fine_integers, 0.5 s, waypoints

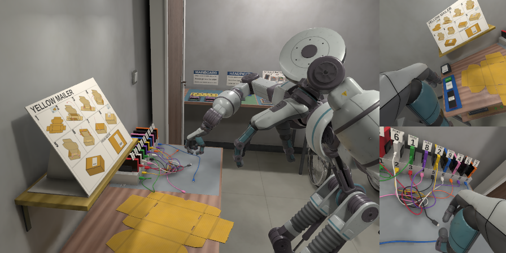R 541 -405 78, -5 17 -98, 74 -66 -15, 6, tips 24 39 133, 26 78 135, 9 55 93. L 457 449 479, 0 0 -100, -100 0 0, 119, tips 21 14 152, 30 -130 154, 6 -130 154. Base. Camera 730 1137 825, -9 -93 -35, -100 9 2
54053,-40473,7835,-27130,-12029,-405,642,2443,3933,13347,2620,7771,13532,891,5460,9324,45739,44893,47910,-22254,22154,27,11900,2136,1355,15193,2992,-12960,15360,576,-13012,15448,0,0,0

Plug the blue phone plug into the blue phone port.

55773,-29981,3495,-24371,-18544,-1204,658,2495,3859,13345,2653,7781,13582,891,5465,9339,45790,44902,47888,-22259,22159,13,11900,2136,1352,15193,2992,-12958,15360,576,-13010,15448,6,0,-2
